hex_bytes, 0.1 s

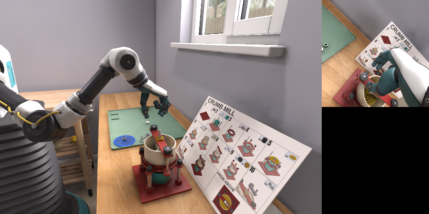R -23 249 580, 0 100 0, 88 0 48, 41, tips 15 19 124, 24 75 125, 6 75 125, -10 40 66, -22 39 59. Base. Camera 490, 0 36 93, 100 -1 0

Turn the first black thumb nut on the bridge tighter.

81080285C7FE7F476992B800800800800800800800800800800800800800800800800800800
